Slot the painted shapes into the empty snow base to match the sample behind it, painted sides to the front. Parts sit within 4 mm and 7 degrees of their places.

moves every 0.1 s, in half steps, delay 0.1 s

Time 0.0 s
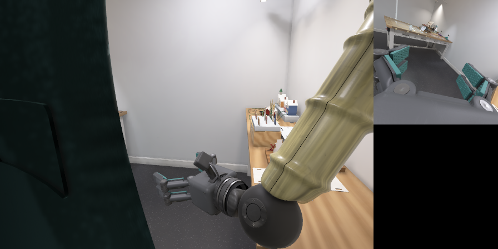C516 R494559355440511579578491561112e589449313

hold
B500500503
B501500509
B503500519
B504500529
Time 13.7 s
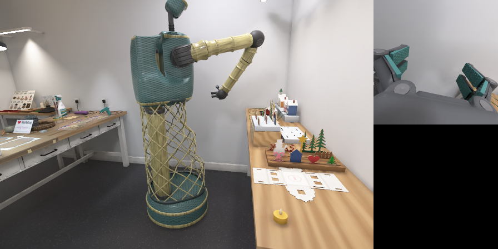C516 R574559722505511599600491496112e623454620

Re514546432
Re513546430
Re510550430
R502498499e506548435
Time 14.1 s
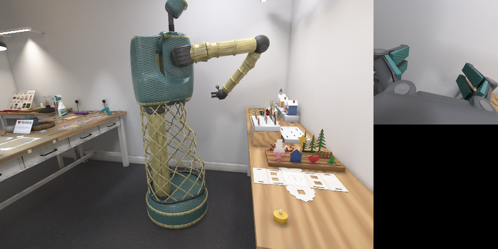C516 R574559722504511599600491497112e626464605

Re503550438
R500500500e502554439
Re498554441
Re497552442
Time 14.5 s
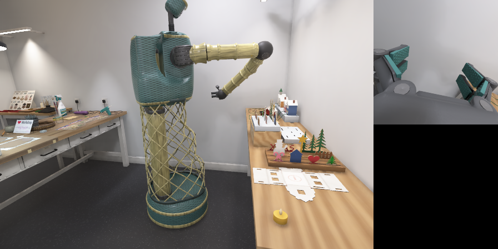C516 R574559722504511599600491497112e627475592

Re494556445
R502498499e490554447
Re487556450
Re487556452
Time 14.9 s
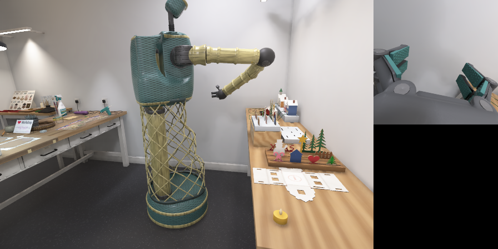C516 R574559722504511599600491497112e626486580

Re485556456
Re483554458
Re483552460
Re481552462
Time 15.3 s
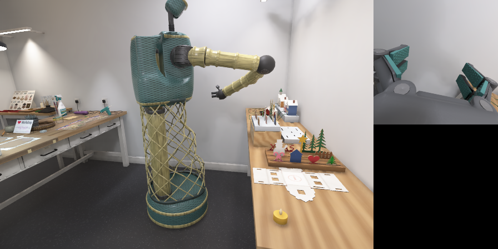C516 R574559722504511599600491497112e623498571

R500502500e479554466
Re479552466
R500500497500500500460e478548467
R510498490498504501460e482528469
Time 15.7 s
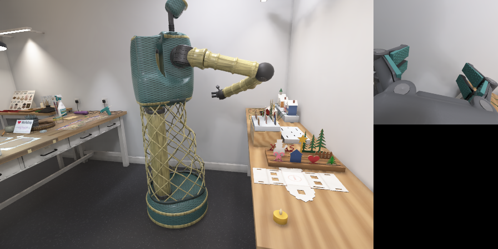C516 R574559722504511599600491497112e619509563

R523496480500508503460e490502470
R541492462498512507460e491480454
R560488443494516509468
R570484427494520509500
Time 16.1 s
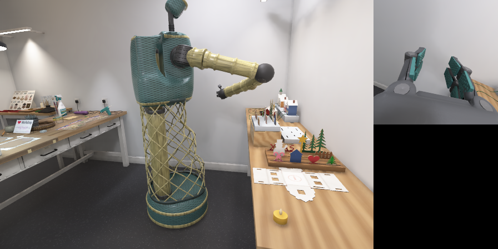C516 R581558716510513599599494490046e616510555

R571482422493522510500
R570480420493522510500
R567480417493520510500
R564480412494518509500
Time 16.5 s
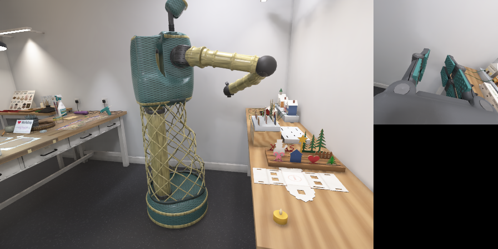C516 R596554699525519595597501475039e611500537

R561476409494518509500
R557476410494518509500
R554476409494518509500
R552478406496518508500
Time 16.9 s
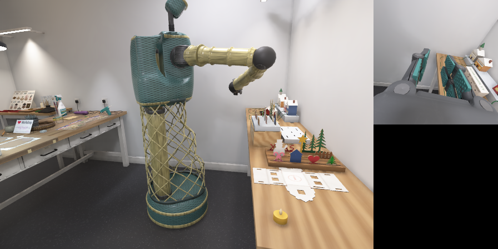C516 R610549679535525590592506462039e601490518

R548476404496516508500
R544476402494516509500
R541478402493516508500
R538478401495516506500
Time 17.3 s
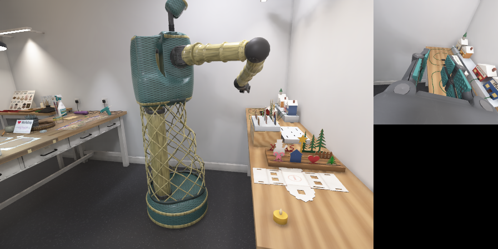C516 R620544657544531584586511451039e585481500

R534478399496514508500
R531478399496514508500
R527478400495516506500e402500439
R525478406495516506500e399516446
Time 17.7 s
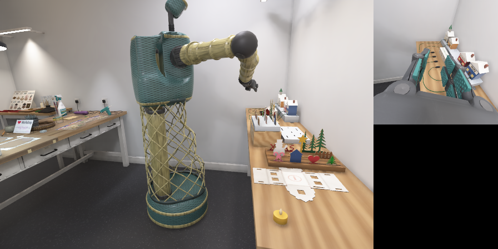C516 R628539635551536578580514441039e566476485

R519480413495514506500
R518482414495512506500
R515482416495512506500
R512482416496512508500
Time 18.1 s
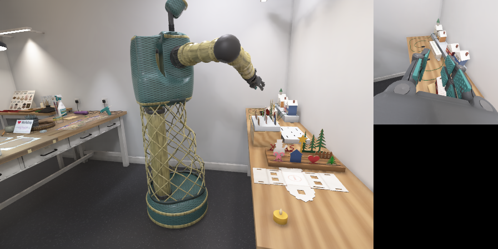C516 R632535616557542571573515433039e544480474

R511480409496514508500
R511480399495516506500
R509480393493516508500
R508478391494516509500
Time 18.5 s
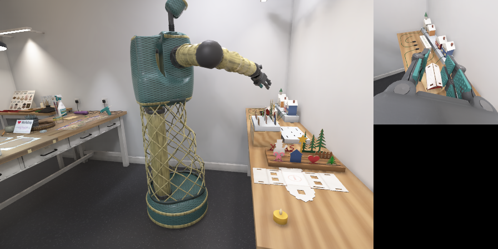C516 R635531595562547563564516425039e524485469

R505478391494518509500
R504480392494520509500
R501482392494520509500
R501482392494520509500
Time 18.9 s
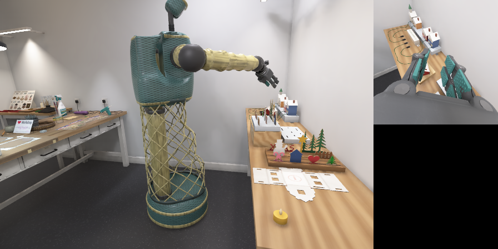C516 R636526571566554553553517417039e506488466

R500482390493520510500
R498484391493520510500
R495488391493522510500
R495492391491524512500
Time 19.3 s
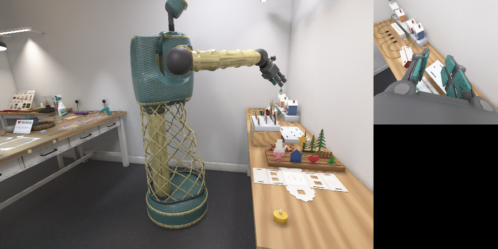C516 R636523544568562539537517408039e490491466

R493494390492524513500
R491498392492526513500
R489506388491528514500
R487510390491528514500
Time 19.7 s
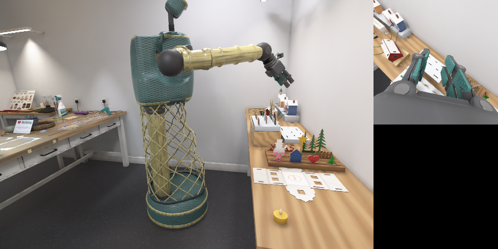C516 R634522523568569525520515403039e483492467

R484518392489530516500
R482528396489530516500
R478540401489530516500e486484501
R476550405489532516500e487482500
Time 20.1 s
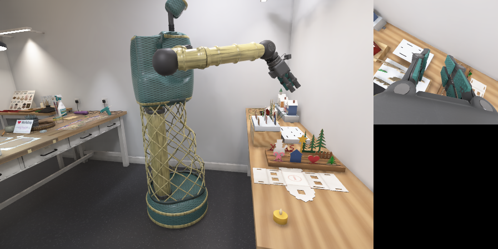C516 R631527499563578506499509400039e478490467

R476556418490530513500e493486500
R478558434491524512500e497488500
R484546459492516509500e502490499
R493530480495510506500
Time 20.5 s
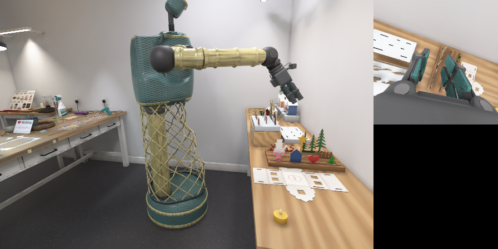C516 R626539482554583490479502402039e476487467

R496514495
hold
hold
hold
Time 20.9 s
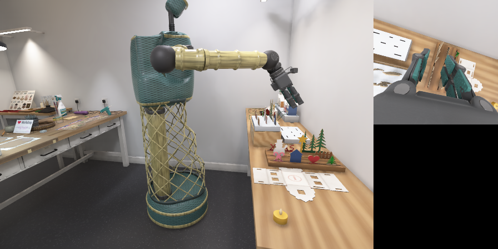C516 R625543480553584487476500403039e476487467

hold
hold
hold
R498496511
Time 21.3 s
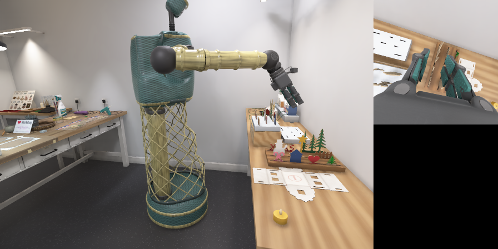C516 R625542480553584487476500403039e476487467

R498496514
hold
hold
hold
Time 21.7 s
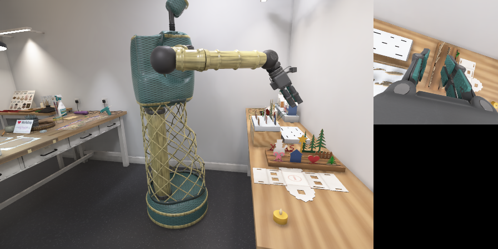C516 R625542481553584487476500403039e476487467

hold
hold
hold
hold
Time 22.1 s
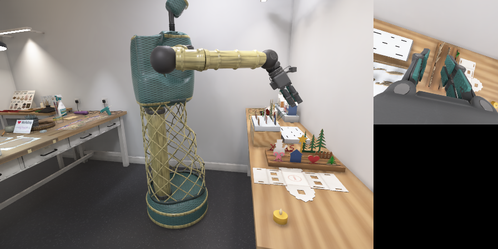C516 R625542482553584487476500403039e476487467

hold
hold
hold
hold
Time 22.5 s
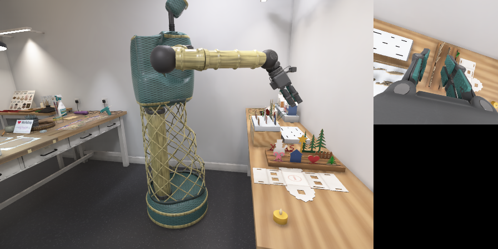C516 R625542482553584487476500403039e476487467

hold
hold
hold
R500502497
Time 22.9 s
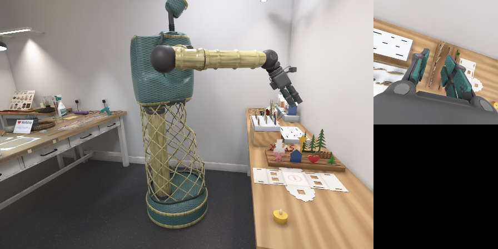C516 R625542482553584487476500403039e476487467

R501504494
R501504494
hold
hold
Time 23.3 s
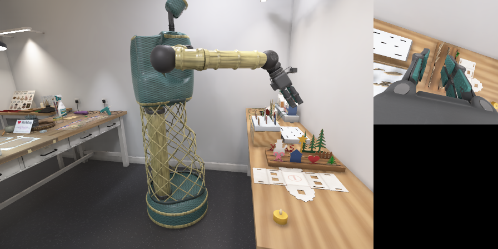C516 R625542481553584487476500403039e476487467

hold
hold
hold
hold
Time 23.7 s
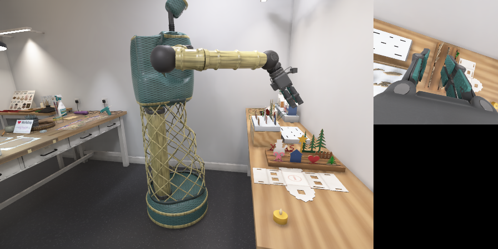C516 R625543480553584487476500403039e476487467

hold
hold
R498496507
R497494510
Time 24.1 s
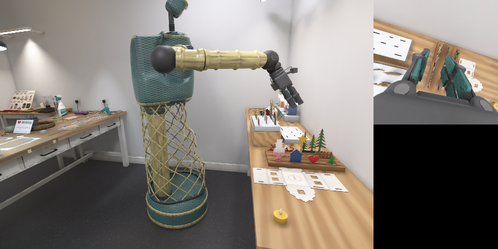C516 R625543480553584487476500403039e476487467

R498496507
hold
hold
hold
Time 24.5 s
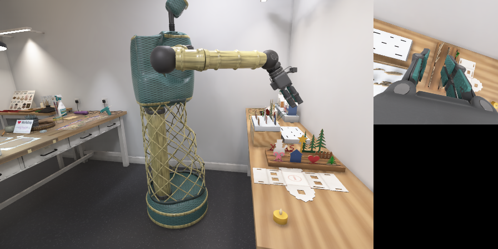C516 R625542481553584487476500403039e476487467

R495512504
R490526503501500502500
R482548503502502506500
R477566502502502509500
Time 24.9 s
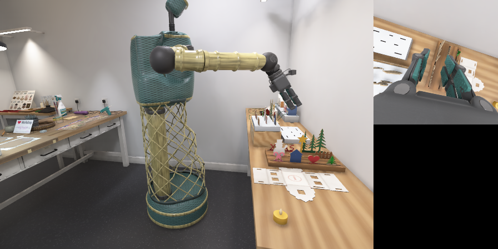C516 R624546481552585488476500403039e475487468

R471586502503502510500
R467598500504502512500
R469600498503502510500
R474596499502500509500e520498497
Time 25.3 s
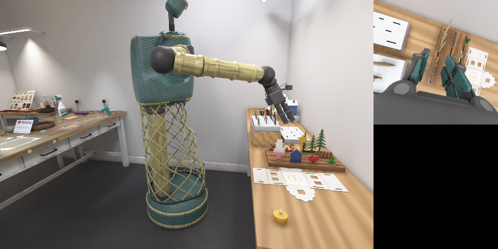C516 R617565481545589488474500403039e475487468

R482584499502500509500e522498496
R489568498e522498496
R496548501
R498534501
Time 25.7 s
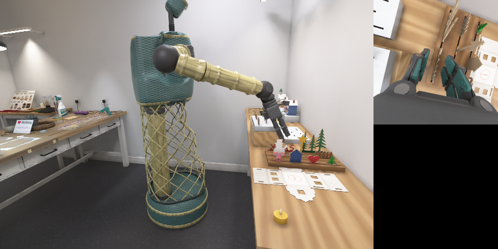C516 R614582481541591489474500403039e479487467

R498520501
R500510503
hold
hold
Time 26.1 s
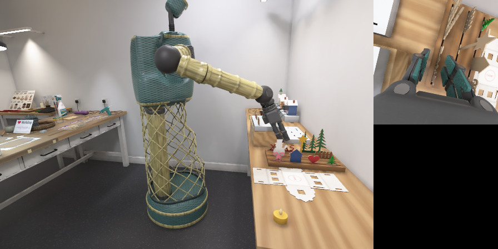C516 R614586480540591489474500403039e480488467

hold
hold
hold
hold
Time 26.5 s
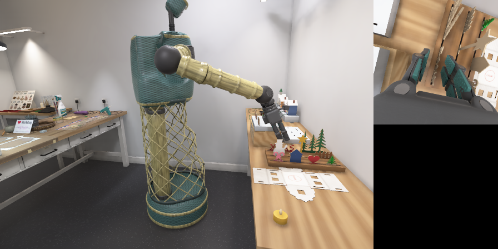C516 R614586480540591489474500403039e480488467

hold
hold
hold
hold
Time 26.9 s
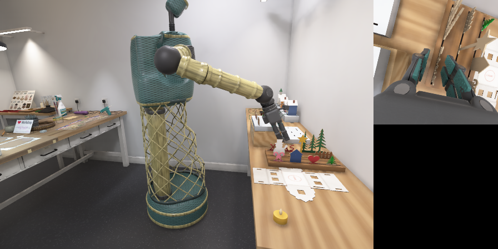C516 R614585481541591489474500403039e480488467

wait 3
R500502500
hold
hold
R500502503
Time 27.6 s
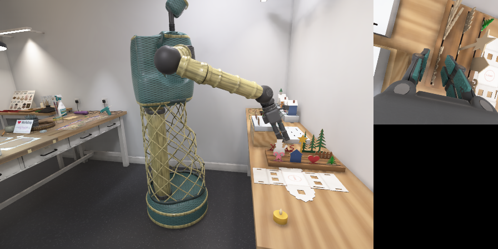C516 R614585480541591489474500403039e480488467

hold
R500502500
R499508496
R498518491500500500486
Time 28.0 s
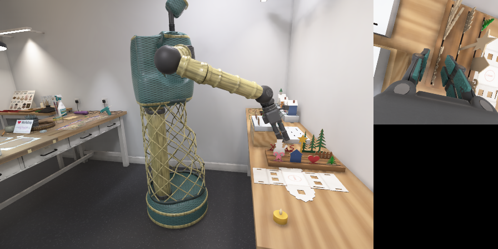C516 R614586480541591489474500403039e480488467

R499534488
R499544488
R500542493
R500532497
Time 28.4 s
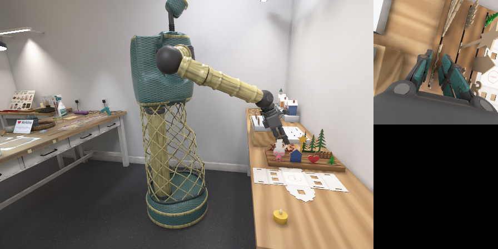C516 R614592478540591489474500403025e482488467

hold
R498504501
hold
R498500504501502502476
